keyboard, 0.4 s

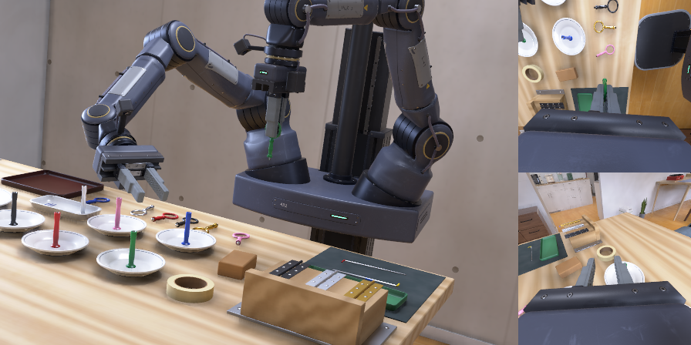R -146 305 1160, 56 32 -77, -81 0 -59, 34. L 51 197 1308, 0 100 0, 56 0 83, 4. Camera 1223, 3 21 98, 99 -12 0

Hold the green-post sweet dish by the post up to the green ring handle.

R> a26 f24 s27 i2 e2 j2 L> q40 x4
